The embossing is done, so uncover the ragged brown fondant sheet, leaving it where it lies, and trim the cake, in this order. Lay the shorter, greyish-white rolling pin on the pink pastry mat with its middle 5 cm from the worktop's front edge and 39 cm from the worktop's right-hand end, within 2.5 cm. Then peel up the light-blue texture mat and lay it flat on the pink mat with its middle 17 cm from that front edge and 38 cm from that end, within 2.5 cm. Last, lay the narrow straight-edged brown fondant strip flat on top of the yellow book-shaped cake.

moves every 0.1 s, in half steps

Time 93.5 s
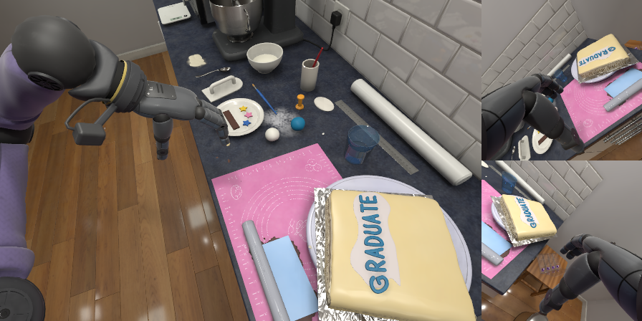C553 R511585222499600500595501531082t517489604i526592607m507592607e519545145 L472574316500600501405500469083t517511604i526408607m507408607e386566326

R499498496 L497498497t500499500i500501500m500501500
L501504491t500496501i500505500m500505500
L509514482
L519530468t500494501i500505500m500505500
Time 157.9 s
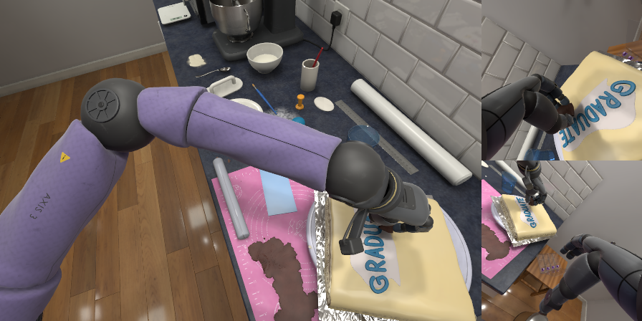C553 R511585222499600500595501531082t517489604i526592607m507592607e518545145 L553606291507598520401504515014t517475606i526446606m507446606e456551309

L515506493494502500500e520534502
L519512494492500501500e524544502
L518512492491500499500e522540501
L512514492493500498500e513532502
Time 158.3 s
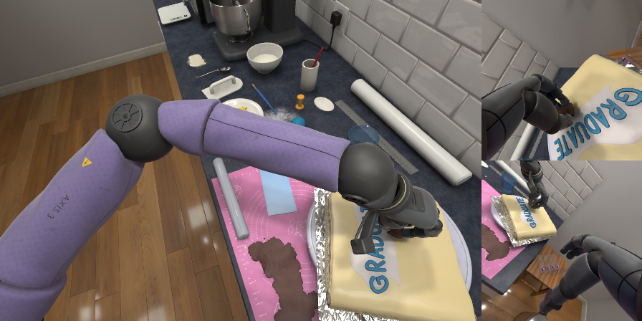C553 R511585222499600500595501531082t517489604i526592607m507592607e518545145 L557609290507599514401505516014t517475606i526446606m507446606e459558309

L506514492493500498500e511524501
L501512491494500500500e508518499
L499512492496500499500
L497510492496500499500
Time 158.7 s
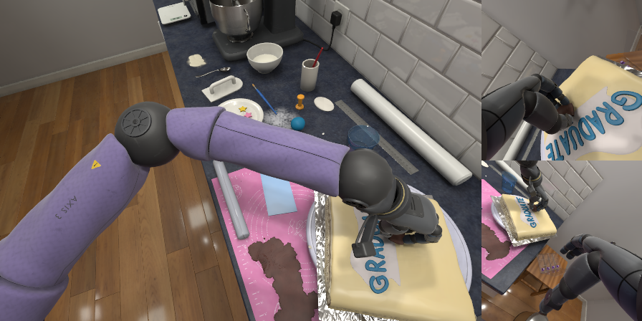C553 R511585222499600500595501531082t517489604i526592607m507592607e519545145 L558612289508599510401506515014t517475606i526446606m507446606e460561310

L495510491496500499500
L495512491496500499500
L497512492496500499500
L498506494
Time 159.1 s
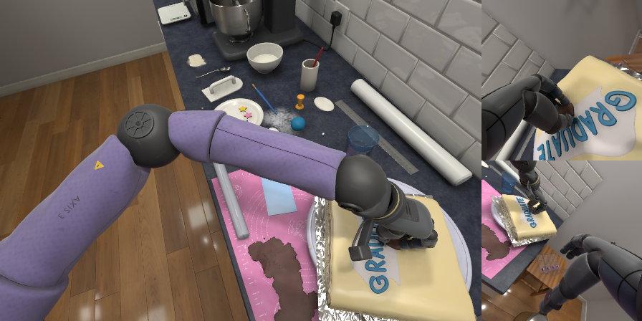C553 R511585222499600500595501531082t517489604i526592607m507592607e518545145 L557616287508600506401507515014t517475606i526446606m507446606e460563311

hold
hold
Lt500500499i500499500m500499500
Lt500504500i500495500m500495500
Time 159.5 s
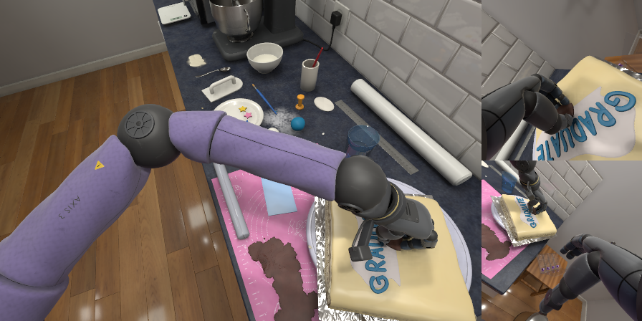C553 R511585222499600500595501531082t517489604i526592607m507592607e518545145 L557615287508600506401507515015t517475605i526445606m507445606e460563311

Lt500509500i500490500m500490500
Lt500510500i500490500m500490500
hold
hold
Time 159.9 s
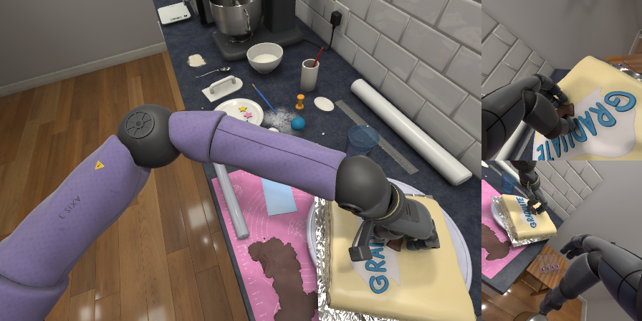C553 R511585222499600500595501531082t517489604i526592607m507592607e519545145 L557615287508600506401507515034t517485605i526435607m507435607e460563311

hold
hold
hold
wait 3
L497494497
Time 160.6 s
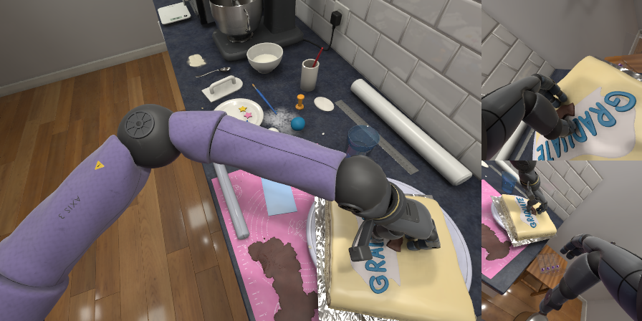C553 R511585222499600500595501531082t517489604i526592607m507592607e519545145 L557615287508600506401507515036t517486605i526434607m507434607e460563311

L497490499
L497482499
L497476499
L497474497
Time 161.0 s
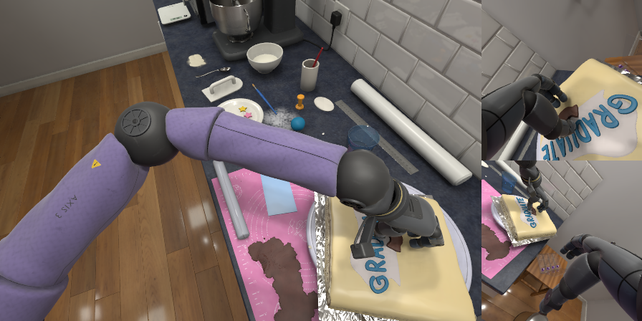C553 R511585222499600500595501531082t517489604i526592607m507592607e518545145 L557612287508600506401507515036t517486605i526434607m507434607e460562310

L499474496
L499478498
hold
hold
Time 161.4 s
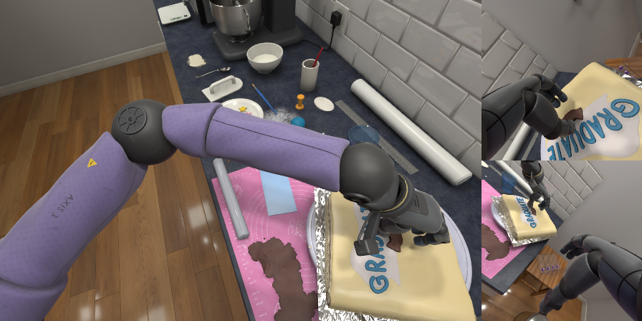C553 R511585222499600500595501531082t517489604i526592607m507592607e519545145 L557609287508600506401507515036t517486605i526434607m507434607e459560310

hold
L497498497
L495498497
L489500504497500505500
L482502510495502510500
